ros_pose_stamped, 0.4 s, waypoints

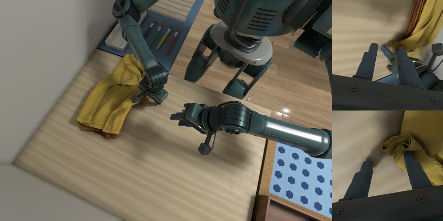R 429 -115 22, 1 -18 -98, 8 -98 18, 50. L 463 55 147, 22 -60 -77, 28 -72 64, 31. Base. Camera 631 146 684, -29 -25 -93, -68 74 1
right_pose: {position: {x: 0.4287, y: -0.1153, z: 0.0217}, orientation: {x: 0.995, y: 0.041, z: 0.003, w: 0.089}}
right_gripper: {position: 0.0498}
left_pose: {position: {x: 0.4629, y: 0.0554, z: 0.1467}, orientation: {x: 0.925, y: 0.170, z: 0.057, w: 0.334}}
left_gripper: {position: 0.0309}
base: {forward: 0.0000, left: 0.0000, turn_left: 0.000}

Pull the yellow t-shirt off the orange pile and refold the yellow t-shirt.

right_pose: {position: {x: 0.4220, y: -0.1074, z: 0.0219}, orientation: {x: 0.995, y: 0.041, z: 0.003, w: 0.089}}
left_pose: {position: {x: 0.4631, y: 0.0553, z: 0.1467}, orientation: {x: 0.925, y: 0.170, z: 0.057, w: 0.334}}
base: {forward: -0.0001, left: -0.0001, turn_left: 0.000}
